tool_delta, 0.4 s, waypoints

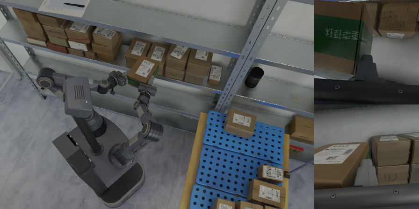R 0 1342 946, 32 -4 95, 95 -1 -32, 0. L -161 1337 978, 58 35 73, -80 6 60, 0. Base. Camera 2583, 2 87 49, 100 -2 0

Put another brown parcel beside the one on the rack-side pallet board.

R503482497505501500501 L497488503504499501501 B513490476
